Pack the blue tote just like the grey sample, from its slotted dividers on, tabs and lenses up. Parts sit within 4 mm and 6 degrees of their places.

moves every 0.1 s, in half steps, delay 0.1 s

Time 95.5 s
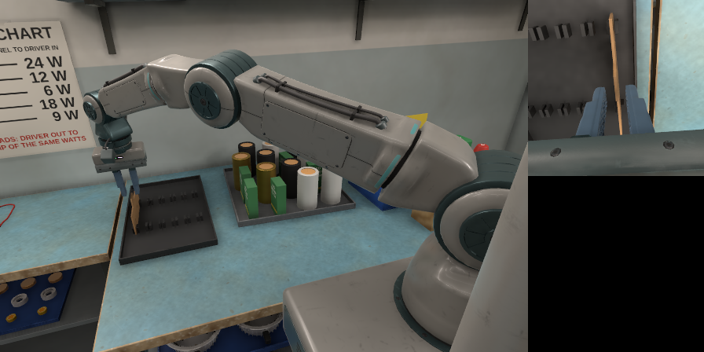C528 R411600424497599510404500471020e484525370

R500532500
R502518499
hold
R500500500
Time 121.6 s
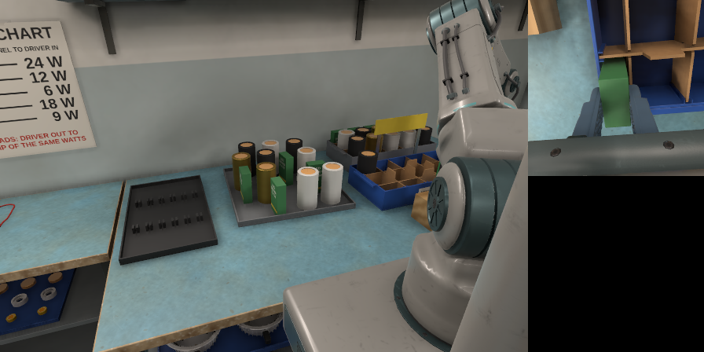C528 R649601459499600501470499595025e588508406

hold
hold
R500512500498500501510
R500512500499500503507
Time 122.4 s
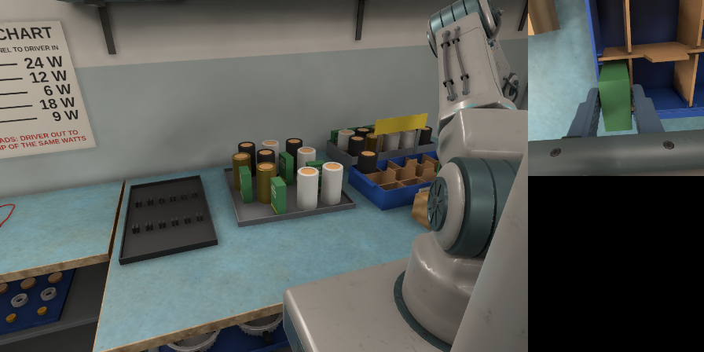C528 R649603459498600500470499595032e589509407

R494448502
R486440502
R461450504499498498538
R427464509
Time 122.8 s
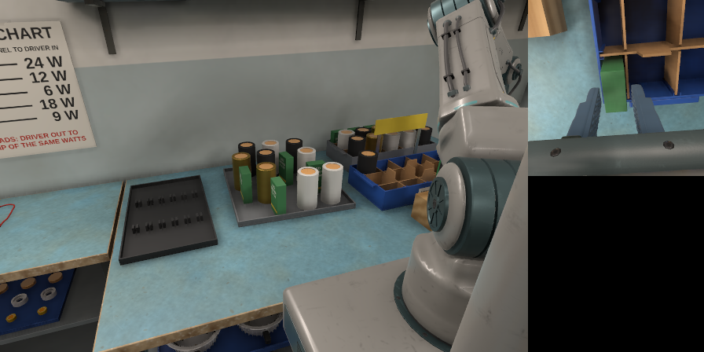C528 R647592459499600500470499595033e587504405

R401480511e428466492
R392490511500498500500e424472493
R392496511
R394498511
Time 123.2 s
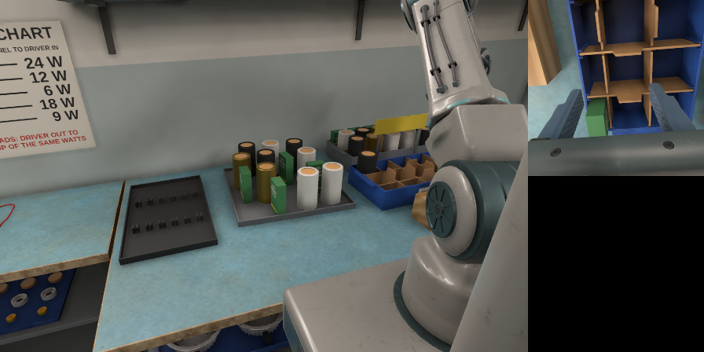C528 R626588461499600500469499595070e573497402

R394502511500498500500
R392502511
R392500511500498500500
R392500511500498500500
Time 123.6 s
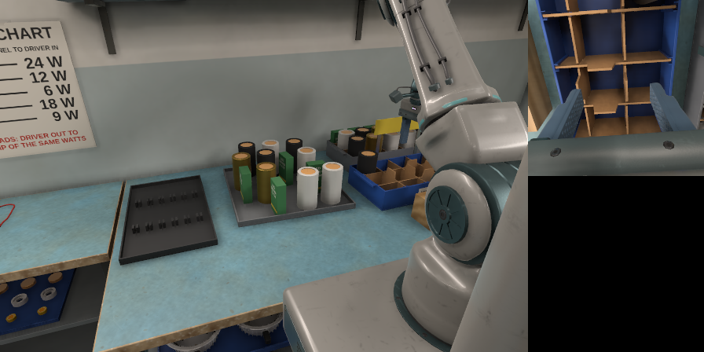C528 R602588463499600501468499595070e559492399

R393500513500496500500
R392502511
R392500511
R392500511500498500500
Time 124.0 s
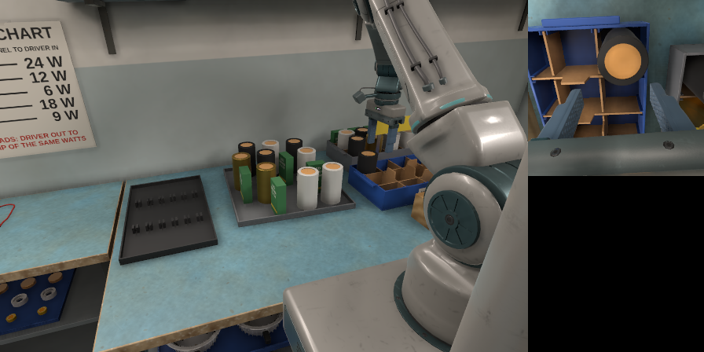C528 R579589466499600501466499594070e547490396

R392500511
R394502511500496500500e444512490
R394502511
R392502511500498500500
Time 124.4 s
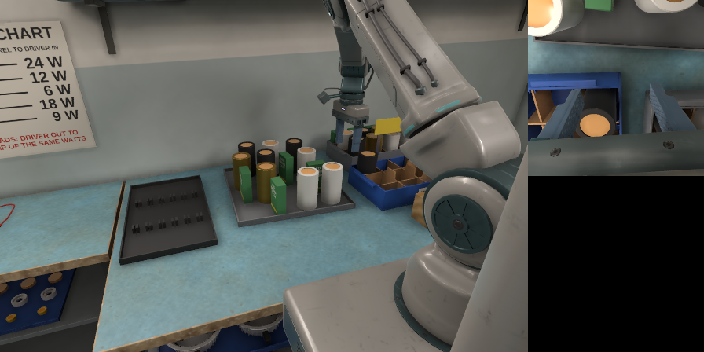C528 R556589468500600500464499593070e536491393

R393500513500498500500
R392500511
R392502511500498500500
R394502511500498500500
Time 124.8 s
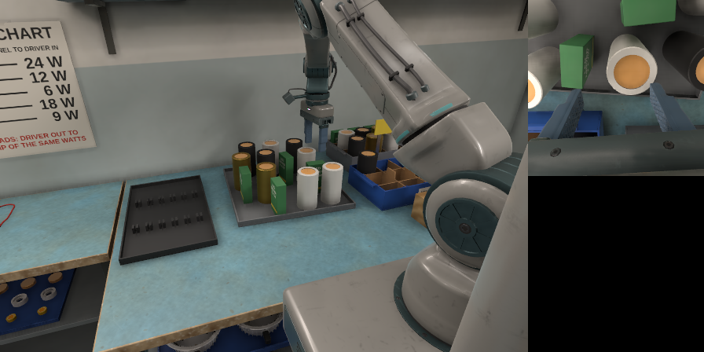C528 R532589471500600500463500593070e525495391

R411502510
R435502508500498500500
R463500503
R486500502
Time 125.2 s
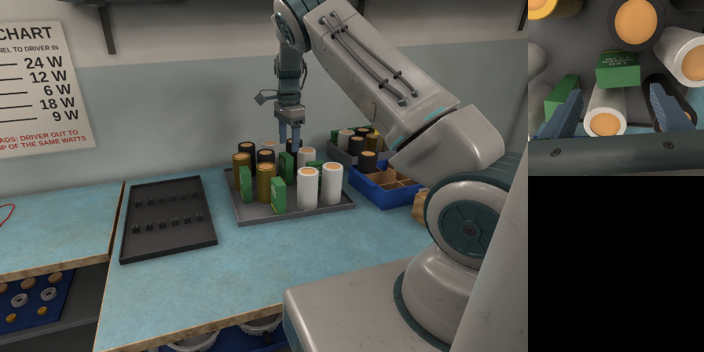C528 R515589473500600500462500592070e518500391

hold
hold
hold
R499514498
R499530498
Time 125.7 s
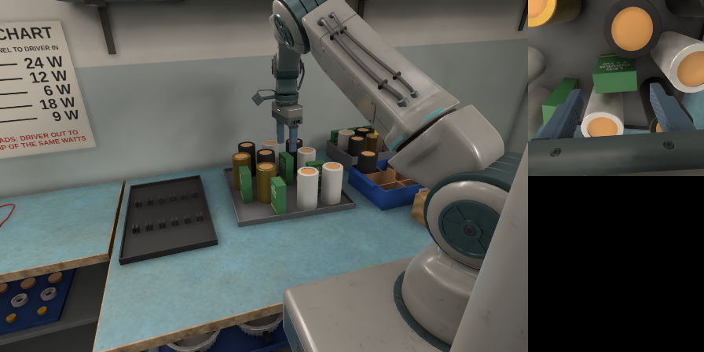C528 R514589473500600500462500592070e518501391

R502544499
R502548499
R500544500
R500534500
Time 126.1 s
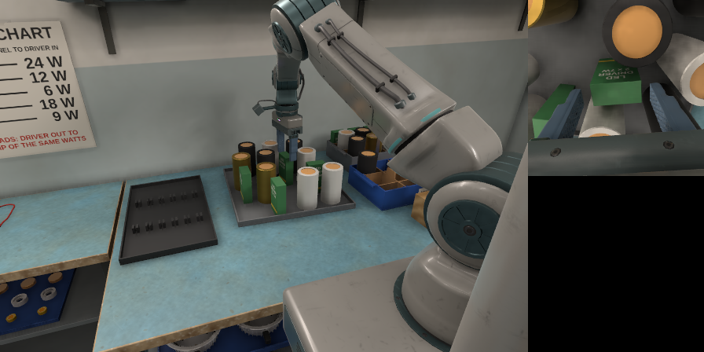C528 R514598473500600500462500592070e517504393

R502518499
R502506499502500499460
R500500500502500499460
R500500500500500500460
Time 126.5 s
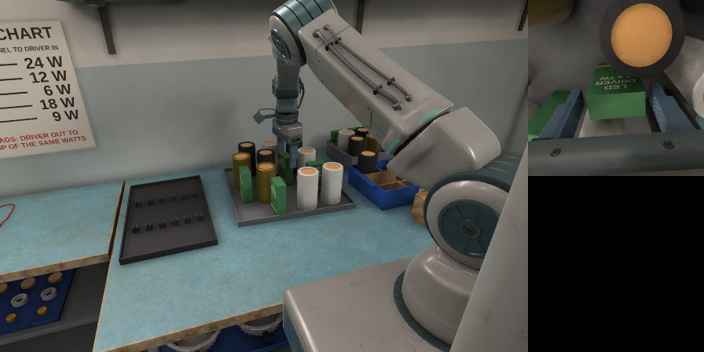C528 R514602473500600500462500592055e516506394

R500500500500500500490
R500496500500500500490
R500476500500500500490
R501448502
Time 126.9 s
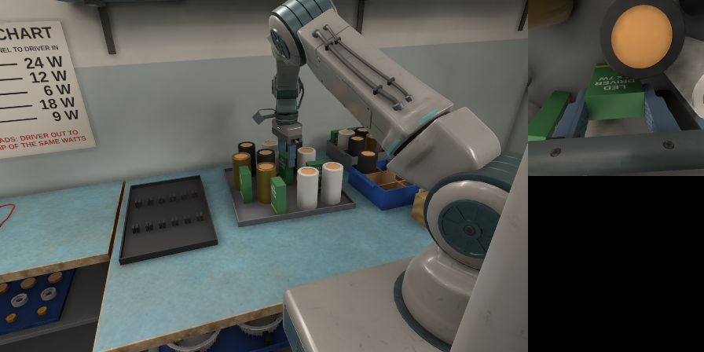C528 R514602473500600501462500592051e516506394

R500418500e504470480
R500400500
R498398501
R504408501
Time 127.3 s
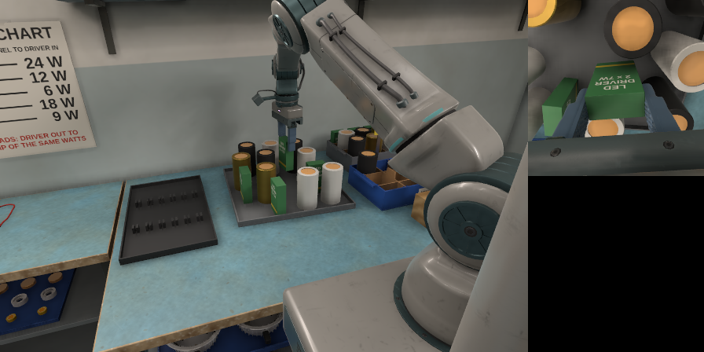C528 R514586473500600501461499592051e517500390

R528432495500508500500
R555456487500518500500
R582476480500530500500
R600488477500540500500
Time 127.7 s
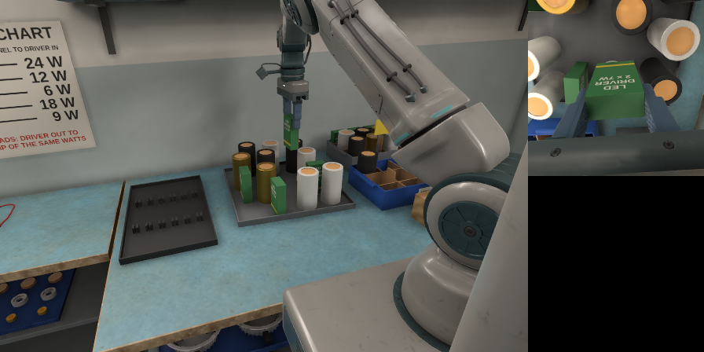C528 R520571471500600501468499595051e521492386

R607498474498546501500
R609502474497550499500
R608506476499554498500e516488499
R605506475502556499500e515492501
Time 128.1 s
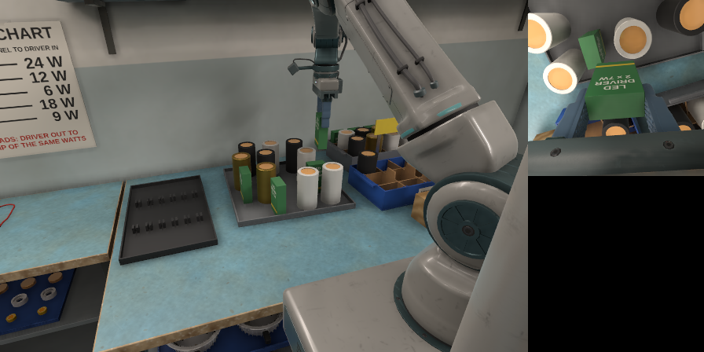C528 R542570466500600500501500600051e528486384

R607504474500556500500e521494506
R609504474500558500500e526496510
R608506476499558498500
R607506474499558498500
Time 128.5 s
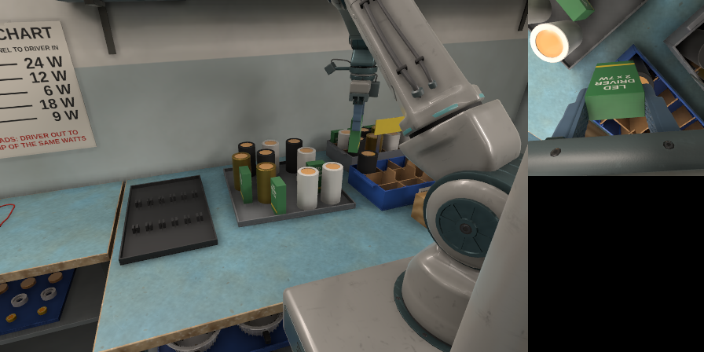C528 R565572460500600500543500590051e532485385

R607506474500558500500
R607506474500556500500
R607506474500550500500
R605508475499548498500
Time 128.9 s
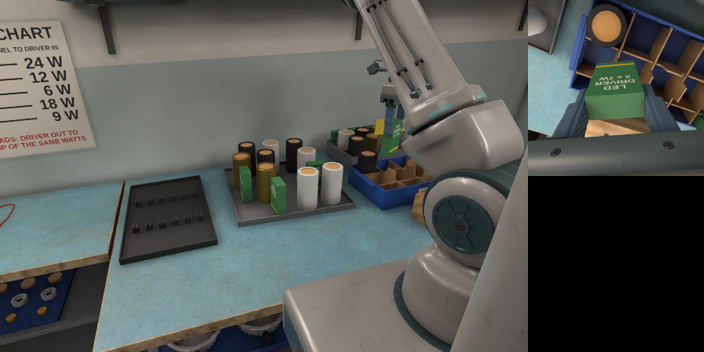C528 R589573455499600500577501564051e539486389

R603514475501544497500
R598520477502536499500
R570524482500524500500
R541524489500512500500
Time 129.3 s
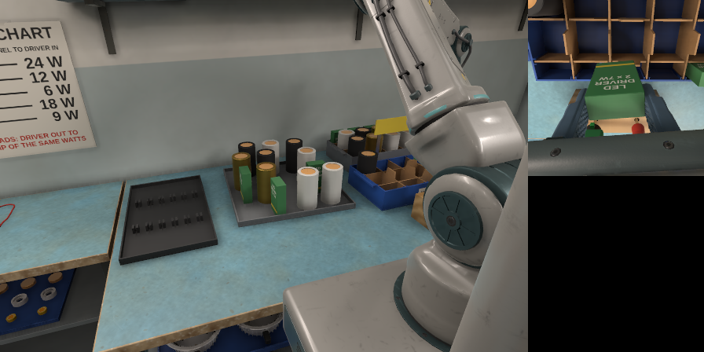C528 R611576450500600500593500536051e549489395

R516516497499504498500
hold
R500500500500500500500
hold
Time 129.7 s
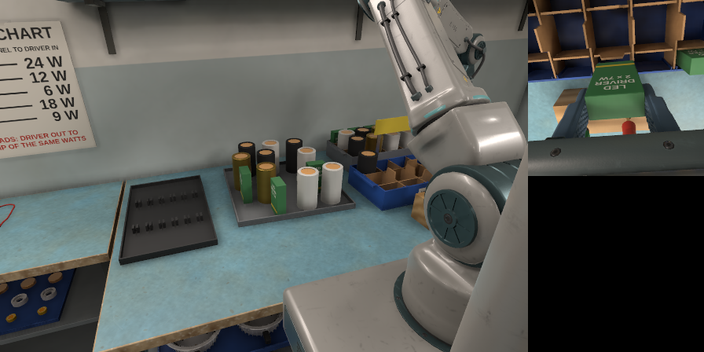C528 R617580448500600500595500530051e552491398

R499500498
R498510494
R497526490503500501500
R496542493e497514511
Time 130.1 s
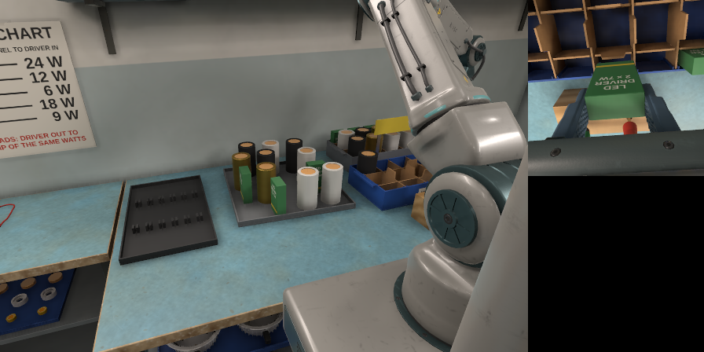C528 R616582448500600500595500530051e552491398

R499554496
R498564501
R500566500
R500556500500502500500
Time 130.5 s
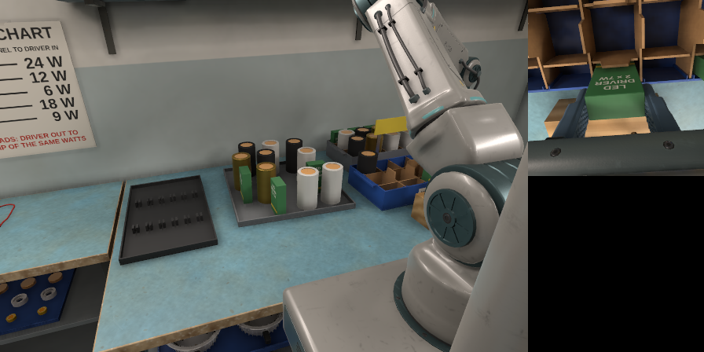C528 R616594447499600501595500530051e552496401

R500540500
R500528500
R502520499
R500510500
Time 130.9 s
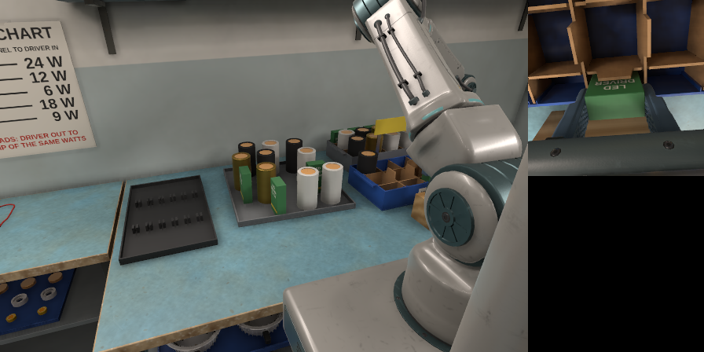C528 R616603447499600501596500530051e554501405

hold
hold
hold
R500500500500500500510
R500500500500500500507
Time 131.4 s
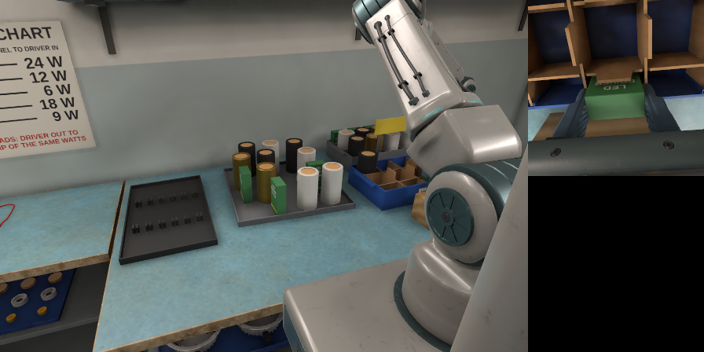C528 R616603447499600501596500530051e553501405

hold
hold
R500496500
R500476500
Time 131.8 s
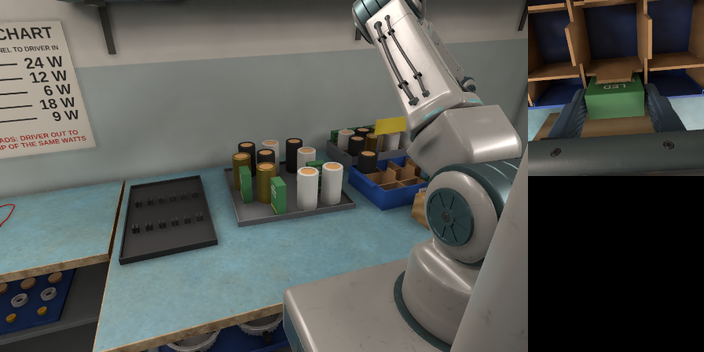C528 R616603447499600501596500530058e553501405

R500452500
R497434499500498500500
R489430499500494500486
R461444496500478500500
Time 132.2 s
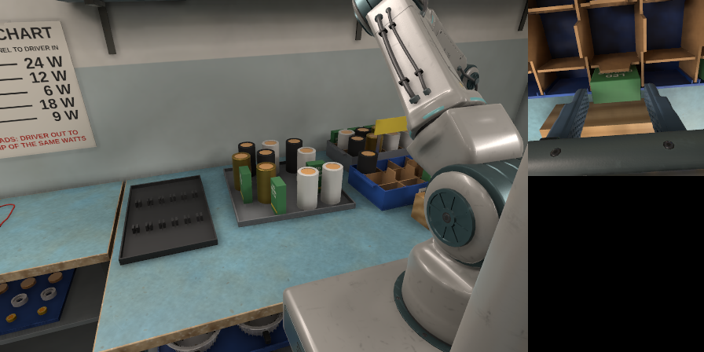C528 R616594447499600501595501530058e552496402

R429464489500458500500e459460456
R407482486501442502500e455458451
R398492484501432502500
R403500485501426502500
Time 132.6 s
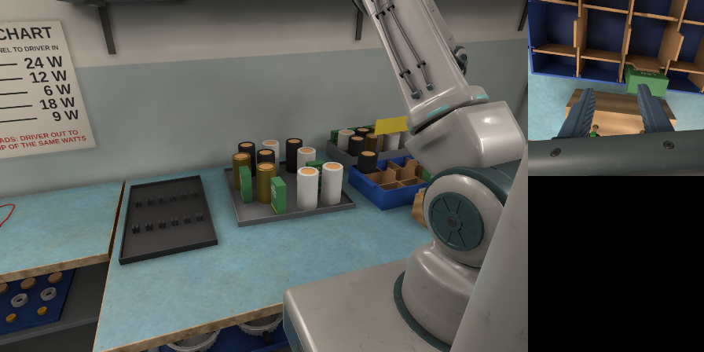C528 R602586445499600501583500556044e545487393

R407504486501424502500
R412504486501424504500
R414502486501424504500
R418502486499426503500
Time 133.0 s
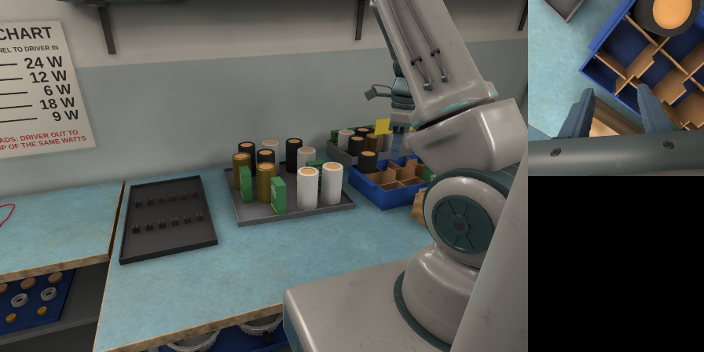C528 R582586442497600501540500592044e541479382

R420504488499426503500
R420504488499424504500
R422504487499424504500
R422502487499426503500
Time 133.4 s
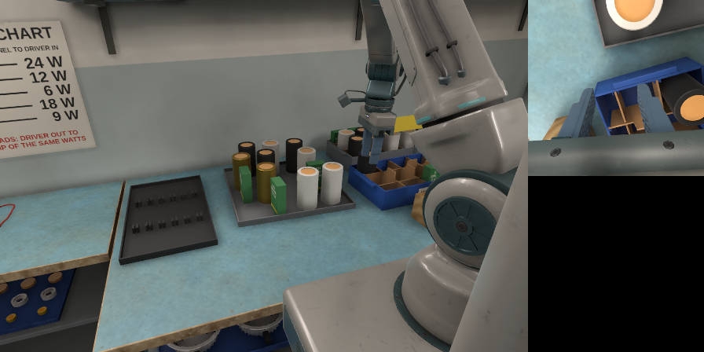C528 R564587439495600499484500599044e540475376

R420504486499426503500
R420504486497426503500e484498488
R420504486497426503500e482500491
R418504486497424503500e482502491
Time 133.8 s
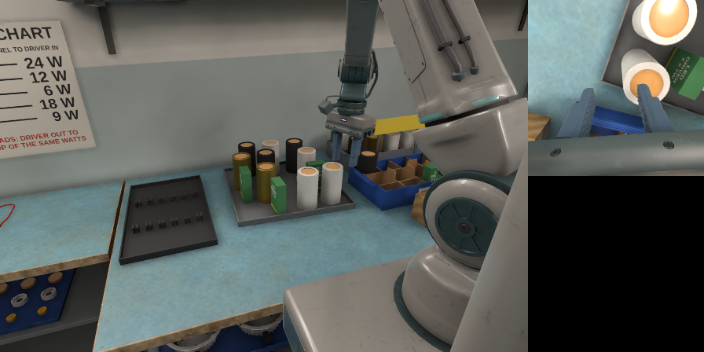C528 R547587436495600495433500574044e538474373

R415502485499424503500e483502493
R411504484498426501500
R407504486498426501500
R402506483496428501500
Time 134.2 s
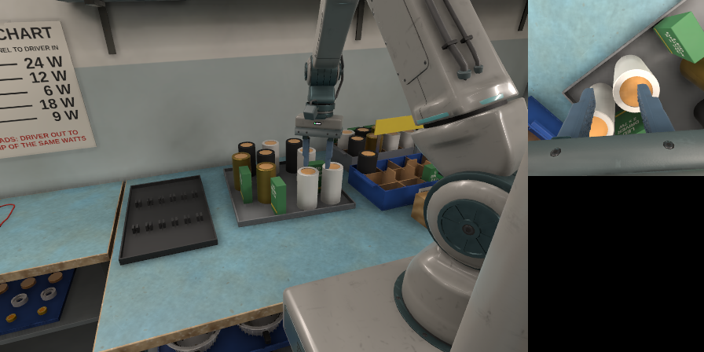C528 R528588433498600492403500526044e534474371

R402504483496434501500
R422502487498452501500
R449502493500472500500
R475502495501486502500
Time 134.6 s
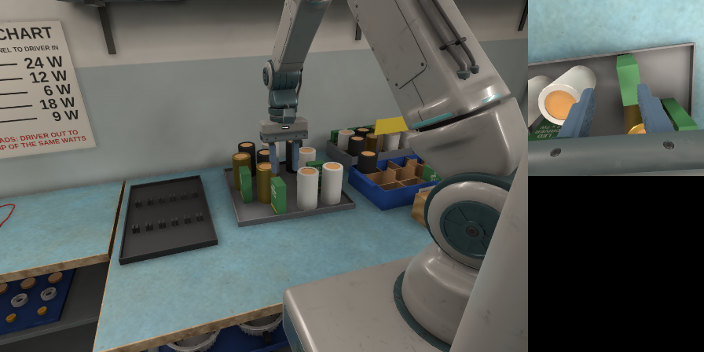C528 R508589430503599490402501478044e528476371

hold
hold
hold
R501514502
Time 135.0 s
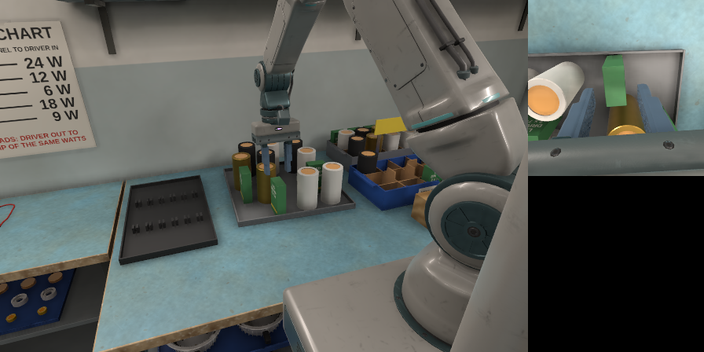C528 R505589429503599490404500472044e527477370

R503530503
R503544501
R502550499
R500544500
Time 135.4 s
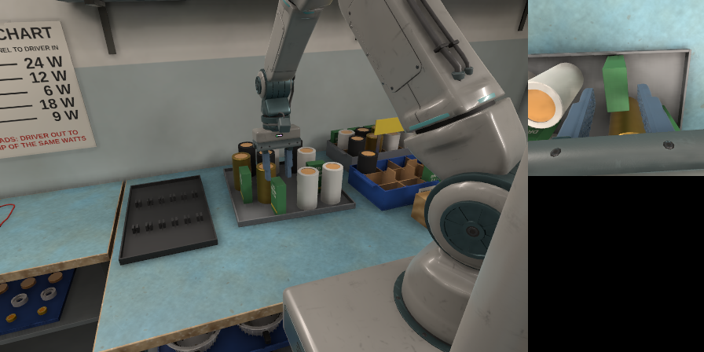C528 R506595429503599490404500473044e525479373

R501534502
R500518500
R500506500500500500460
R500500500500500500460
